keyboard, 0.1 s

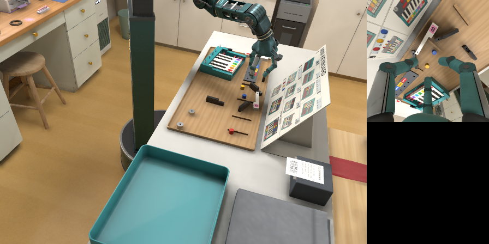R 354 657 1103, -4 100 0, -99 -4 14, 52, tips 0 -33 153, 30 17 153, -30 17 153. Base. Camera 1575, 5 65 76, 100 -7 0

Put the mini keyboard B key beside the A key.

> d7 r2 s2 e1 x20 index -3 -2 0 middle 3 -2 0
